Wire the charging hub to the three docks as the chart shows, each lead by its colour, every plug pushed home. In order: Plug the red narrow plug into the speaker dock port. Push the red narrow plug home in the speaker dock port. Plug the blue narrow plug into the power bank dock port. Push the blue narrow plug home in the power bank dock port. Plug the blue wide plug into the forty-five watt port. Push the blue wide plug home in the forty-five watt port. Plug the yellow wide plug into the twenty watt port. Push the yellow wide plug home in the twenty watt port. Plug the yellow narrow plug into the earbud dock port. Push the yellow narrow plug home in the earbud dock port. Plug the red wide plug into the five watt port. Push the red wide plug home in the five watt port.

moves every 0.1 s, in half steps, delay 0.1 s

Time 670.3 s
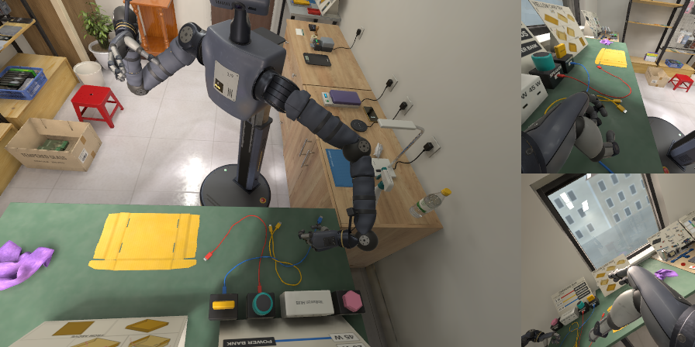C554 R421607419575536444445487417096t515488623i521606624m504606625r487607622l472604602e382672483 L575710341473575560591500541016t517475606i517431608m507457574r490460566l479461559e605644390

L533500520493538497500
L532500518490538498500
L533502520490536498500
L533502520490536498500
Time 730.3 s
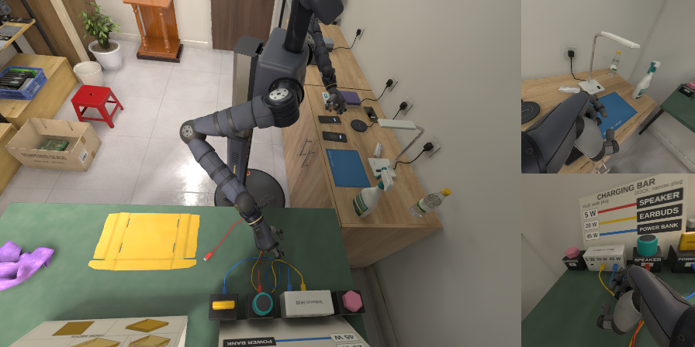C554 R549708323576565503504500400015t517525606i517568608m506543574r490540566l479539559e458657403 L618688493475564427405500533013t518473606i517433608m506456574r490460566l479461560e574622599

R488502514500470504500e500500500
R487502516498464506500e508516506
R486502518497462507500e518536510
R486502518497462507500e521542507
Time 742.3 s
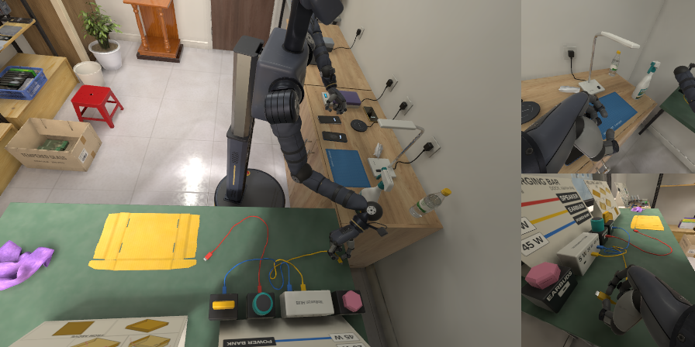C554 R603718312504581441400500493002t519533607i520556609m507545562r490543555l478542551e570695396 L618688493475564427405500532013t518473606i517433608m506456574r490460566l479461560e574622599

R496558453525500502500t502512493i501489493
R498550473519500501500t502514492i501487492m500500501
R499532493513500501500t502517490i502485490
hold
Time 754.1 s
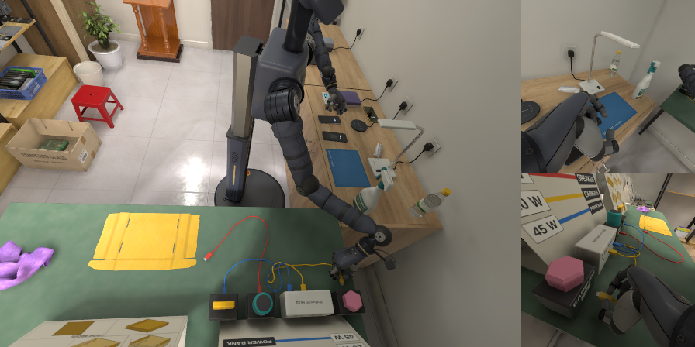C554 R604720298503589454400500493003t519533607i518557608m507545562r490543556l478542550e572688378 L618688493475564427405500533013t518473606i517433608m506456574r490460566l479461560e574622599

R503500477
R501500483
R501498487
R501500492
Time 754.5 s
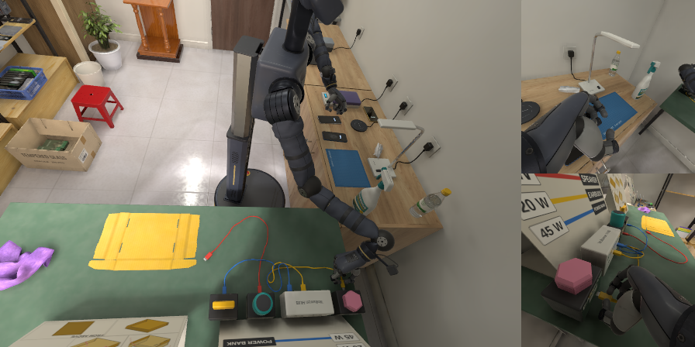C554 R604720294503589454400500493003t519533607i518557608m507545562r490543556l478542550e573686375 L618688493475564427405500533013t518473606i517433608m506456574r490460566l479461560e574622599

R499500493
R499500493
R501500492i502489493l500500501
R504500491t501512494i503487492
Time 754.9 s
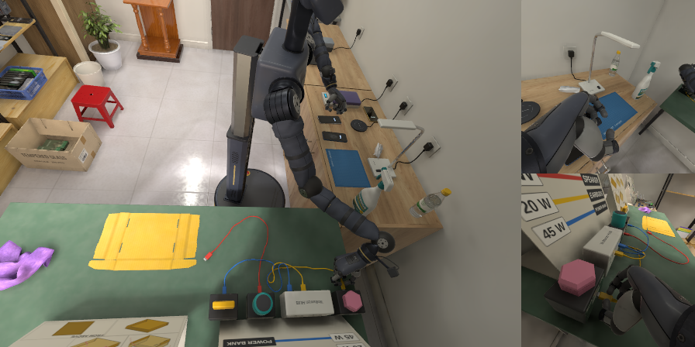C554 R604720293503589455400500493003t519533607i518557608m507545562r490543556l478542550e573685374 L618688493475564427405500532013t518473606i517433607m506456574r490460566l479461560e574622599

R502500490t501515492i503486490
R498500488t502517491i504484489
R501500487t503518489i504482487
R504500486t504520488i505480486
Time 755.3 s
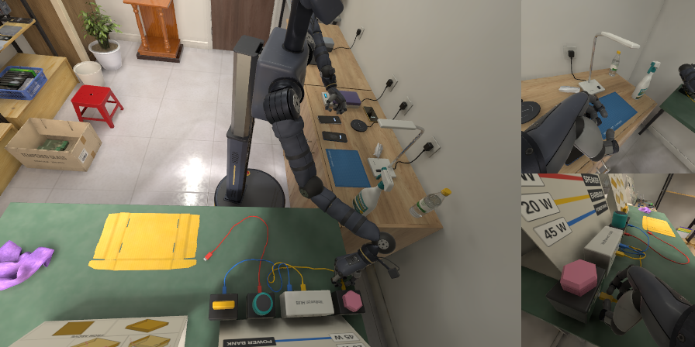C554 R605720292503589454400500493002t518534607i519557608m507545562r490543556l478542551e574685373 L618688493475564427405500532013t518473606i517433608m506456574r490460566l479461560e574622599

R502500486l501500500
R500500485
R500500485
R501500487
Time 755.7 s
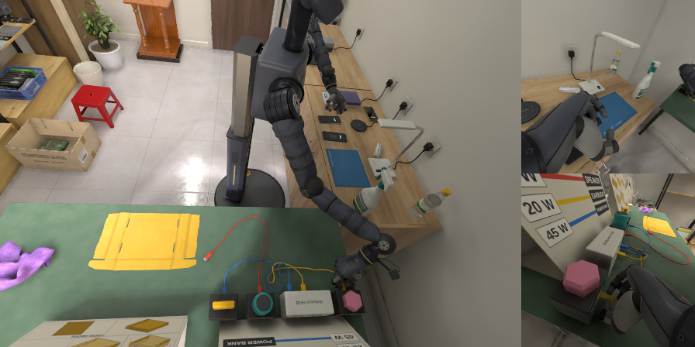C554 R605720291503589454400500493002t518534607i518557608m507545562r490543556l478542551e574684372 L618688493475564427405500532013t518473606i517433608m506456574r490460566l479461560e574622599

R501500487
hold
hold
R500500494t503516492i504484490
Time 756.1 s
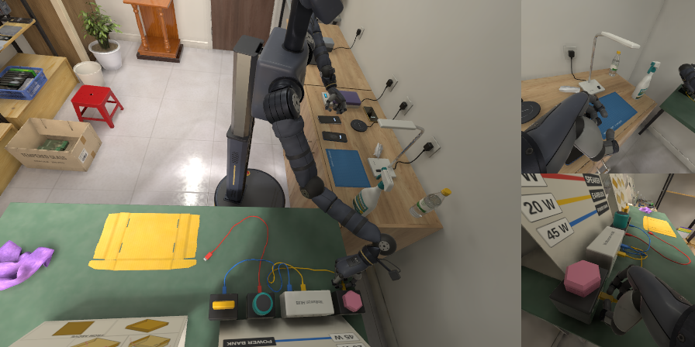C554 R605720291503589455400500493002t518534606i518557608m507545562r490543556l478542551e574684372 L618688493475564427405500532013t518473606i517433608m506456574r490460566l479461560e574622599

R500500500t501506497i501494497
Rt500499500i500501500
Rt500497500i500502500
R499502502t500496501i499504500
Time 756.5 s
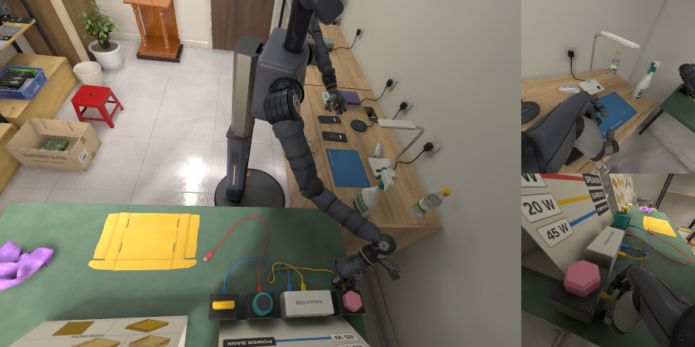C554 R605720291503589454400500493004t517533606i518558609m507545562r490543556l478542551e574684373 L618688493475564427405500533013t518473606i517433608m506456574r490460566l479461560e574622599

R498504504t500495501i499504500
R500506506t500498500i499505500m500499502r500499502l500499501
R502506505t500501499i500503499m500499506r500498503l500498503
Rr500498507l501498506
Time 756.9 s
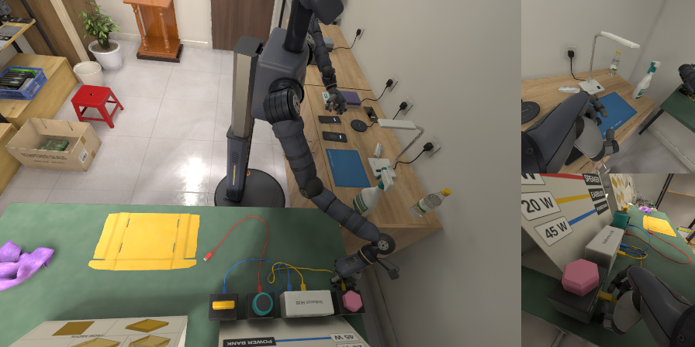C554 R605721292503589454400500493010t517528607i518563609m507544563r490543557l478541552e574685373 L618688493475564427405500533013t518473606i517433608m506456574r490460566l479461560e574622599

R501500503m500500506r500500504l500499504
Rm500500506r500500502l500500502
Rm499500505r500500502l500500502
Rt500504500i500496500m499500504r500498504l501499503
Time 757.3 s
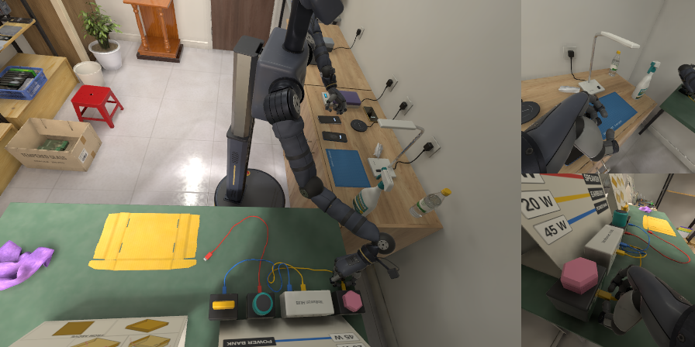C554 R605721292503589454400500493009t517530606i518564608m507543572r490542562l478540556e574685374 L618688493475564427405500533013t518473606i517433607m506456574r490460566l479461560e574622599

Rt500505500i500495500m500500502r500499504l501499503
Ri500495500
Rt500499500i501495500
Rt500497500i500497500
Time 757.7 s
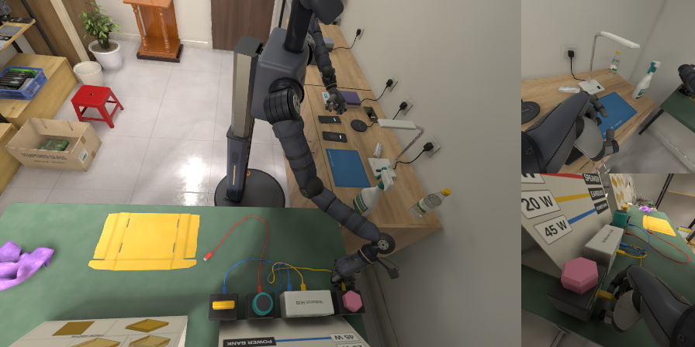C554 R605721292503589454400500493003t517534607i518560608m506543574r490540566l479539560e574685374 L618688493475564427405500532013t518473606i517433608m506456574r490460566l479461560e574622599

Rt501505497i502493496m500500499r500500499l500500499
Rt502514492i503487491m500500497r500500497l501500497
Rt503520489i504483488
Rt502520489i504482488m500500497r500500497l501501497
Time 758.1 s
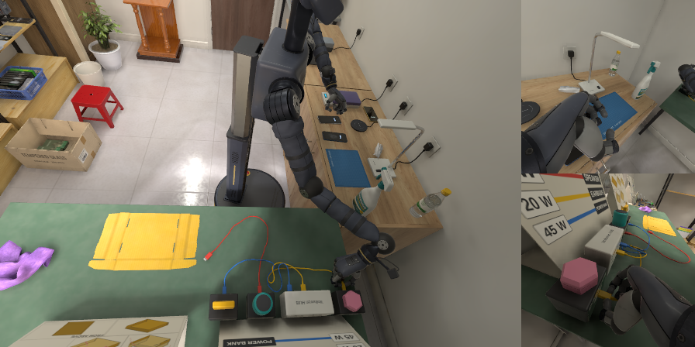C554 R605721292503589454400500493001t518534605i518557607m507543572r490540564l479539558e574685374 L618688493475564427405500533013t518473606i517433608m506456574r490460566l479461560e574622599

Rm500500497r500500497l501500497
Rm500500497l500500498
Rm500500497r500500497l500500498
R501500498
R500498496i504481487m500500497r500501497l500501498
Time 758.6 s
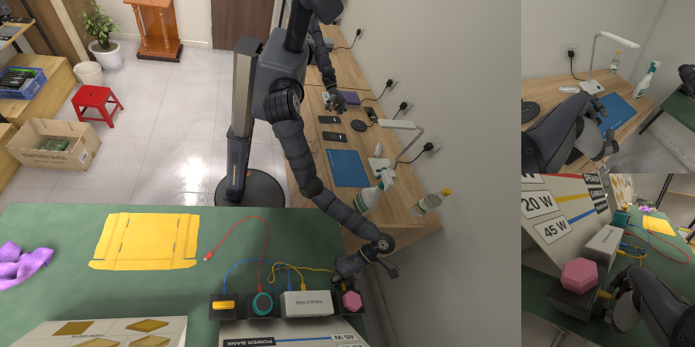C554 R605721292503589454400500493000t518535606i518558608m507543568r490540560l479539554e574685374 L618688493475564427405500533013t518473606i517433608m506456574r490460566l479461560e574622599

R500498494
R503498493m500500497r500501498l500501498
R503496493
R501496492
